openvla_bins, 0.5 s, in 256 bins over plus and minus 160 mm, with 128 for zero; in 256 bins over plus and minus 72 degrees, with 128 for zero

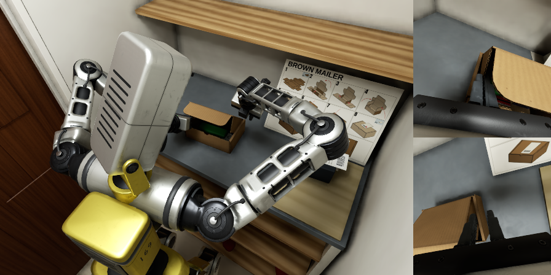R 155 -84 984, 12 30 95, 86 45 -25, 21. L -73 -87 1078, 43 -24 87, 90 23 -38, 2. Base. Camera 838, -5 -68 -73

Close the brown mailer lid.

107 100 175 105 108 135 232 128 128 128 128 128 128 0 128 128 128
